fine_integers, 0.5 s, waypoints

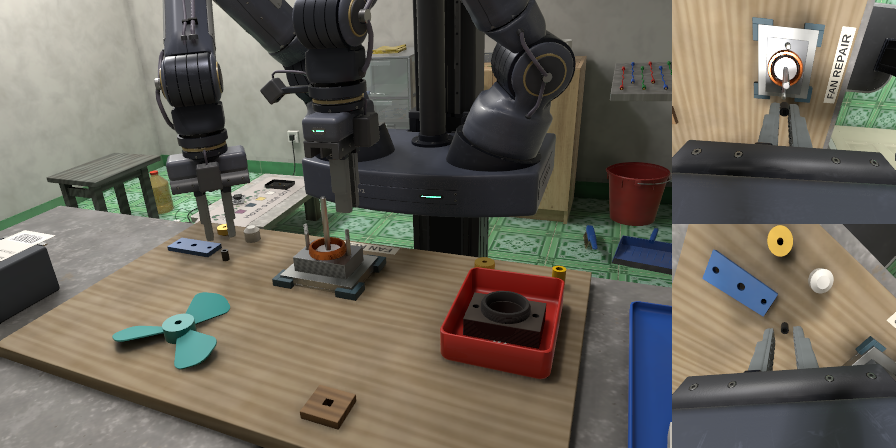R 462 -184 67, 1 0 -100, -64 77 0, 22. L 457 35 133, 0 0 -100, -100 0 0, 10. Base. Camera 1042 336 386, -80 -44 -40, -44 89 -9
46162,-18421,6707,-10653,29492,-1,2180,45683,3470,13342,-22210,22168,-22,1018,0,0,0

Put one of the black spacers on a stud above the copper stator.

46204,-18337,6716,-10576,29633,20,2180,45748,3589,11739,-22345,22094,-14,0,-7,-7,1
